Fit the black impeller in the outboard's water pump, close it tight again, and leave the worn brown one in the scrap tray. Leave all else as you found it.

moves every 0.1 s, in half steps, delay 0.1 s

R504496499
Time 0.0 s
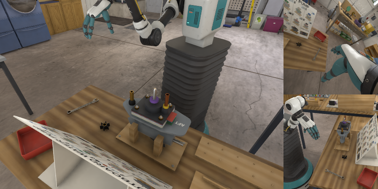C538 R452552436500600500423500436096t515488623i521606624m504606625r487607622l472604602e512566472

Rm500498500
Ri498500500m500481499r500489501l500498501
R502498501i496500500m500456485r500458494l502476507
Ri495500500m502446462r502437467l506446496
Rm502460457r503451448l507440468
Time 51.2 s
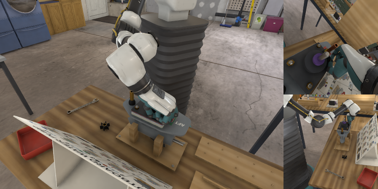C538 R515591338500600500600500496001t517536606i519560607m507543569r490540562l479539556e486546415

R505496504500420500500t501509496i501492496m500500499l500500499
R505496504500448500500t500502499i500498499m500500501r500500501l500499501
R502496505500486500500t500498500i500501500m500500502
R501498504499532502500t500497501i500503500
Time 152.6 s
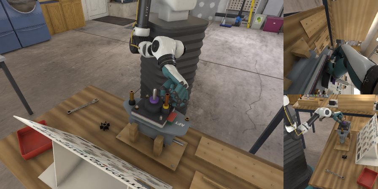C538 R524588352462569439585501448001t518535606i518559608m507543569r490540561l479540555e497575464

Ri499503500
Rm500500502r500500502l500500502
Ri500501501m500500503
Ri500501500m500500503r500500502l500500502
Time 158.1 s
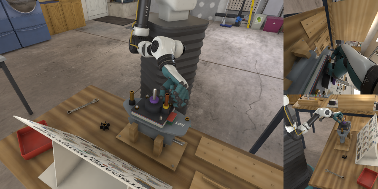C538 R524589352463569438586500448007t517531606i518563608m506543572r490540564l478539558e496575464

Rr500500502
Rm500501502r500500502l501500501
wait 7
R502500501500514500500
R500502500500528500500
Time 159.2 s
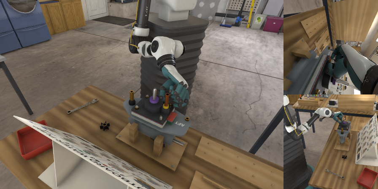C538 R524589352462569439586500448008t517531606i518564608m506544574r490540566l479539559e496575464

R502502501500526500500
Rt500505500i500495500
hold
Ri500495500
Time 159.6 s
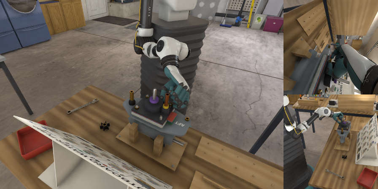C538 R523589353455569444578500437005t517533606i518561608m506544574r490540566l479539559e503575465

R502498501t500498500i500499500
Rt501501499i501497498m500500499r500500499
Rt501505497i502493496m500500497r500500497l500500497
R502498501500498500500t501509495i502491495
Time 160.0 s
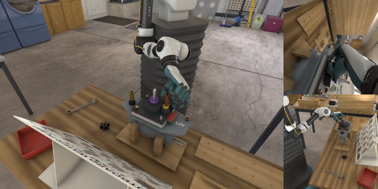C538 R523589353455569444578500437003t518534606i519559607m506544574r490540565l479539559e503575465

R501498503500490500500i501492496m500500497r500500497
R501496503500482500500t501509496i501491496m500500497r500500497l501501498
Rm500500497r500500497l501501498
R502494501m500500497r500500497l501501498
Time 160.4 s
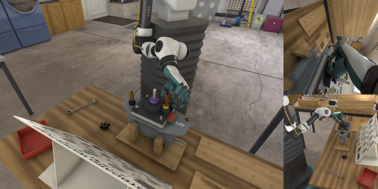C538 R523589352459569441582501443002t518535606i519559608m506544570r490540561l479540555e499575465

R502492501500498500500m500500497r500500497l500500498
hold
R502492501m500500497r500501498l500500498
hold
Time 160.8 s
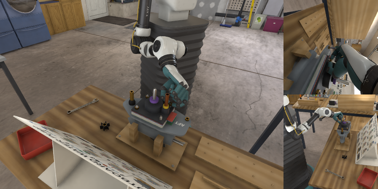C538 R524589352460570440583500444002t518535606i519558608m506544566r491540558l479540553e498575464

hold
Rm500501498r499501499l500501499
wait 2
R501492503t500507497r500501499l500501499
R501486503i501493496
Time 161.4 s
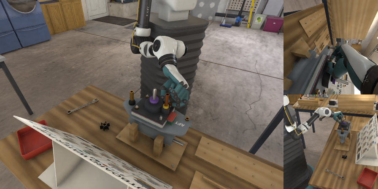C538 R523588352460570440583500444002t518535606i519558608m506545563r490541557l478541551e498575464

R502482501t500506497r500502499
R502482501t500505498i501494497
hold
hold
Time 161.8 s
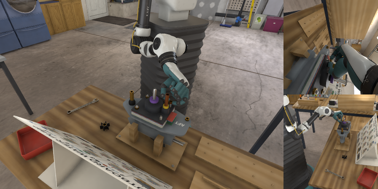C538 R524586352460570440583500444002t518534606i518558608m506545563r490543556l478542551e498575464

hold
R505492491501514496500i501495497
R509486480503530492500
R521488465503552491500t501504498
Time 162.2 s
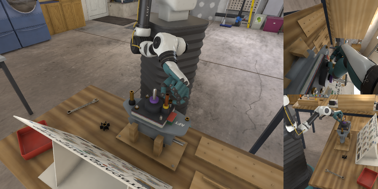C538 R523585352458570443580500440002t518535606i518558608m506545563r490543556l478542550e502575462

R530498455505568491500
R543510456508578496500
R549520462508580503500
R551528475504580508500
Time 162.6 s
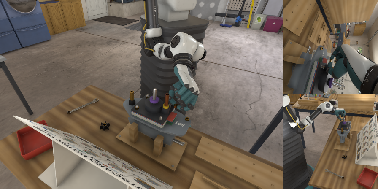C538 R528586345442575468547500412002t518534606i519558608m506545563r490543556l478542550e525571450

R549528487501574511500
R537524498496556511500
R524518504495538509500
R510512508496520505500
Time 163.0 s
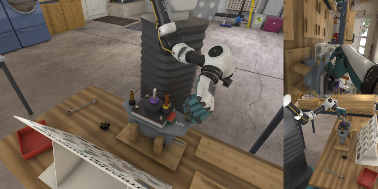C538 R536591343429571497506501400002t518534606i519558608m506545563r490543556l478542550e538563440

hold
hold
hold
hold
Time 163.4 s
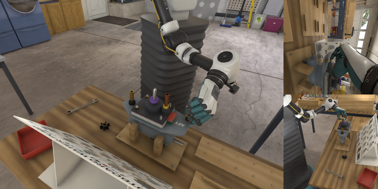C538 R537593344428570501499500400002t518534606i519558608m506545563r490543556l478542550e539562440

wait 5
R499498502
hold
hold
hold
R501504504
